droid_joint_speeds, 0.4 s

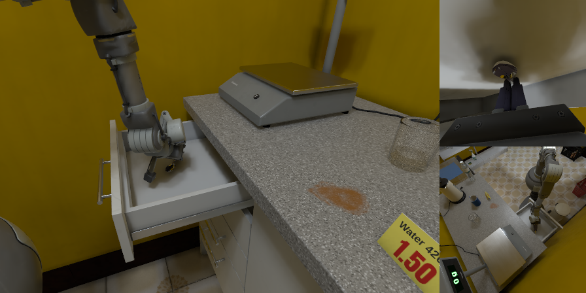R joints 1 70 -6 105 -20 -45 10, 611 -20 779, 73 14 -67, -18 98 0, 6. Torso joints 184. Camera 48 -405 1199, 80 33 -50, 39 -92 1

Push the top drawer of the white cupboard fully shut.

[-0.02, -0.01, -0.01, 0.01, 0.02, 0.01, -0.01, 0.62, 0.000]
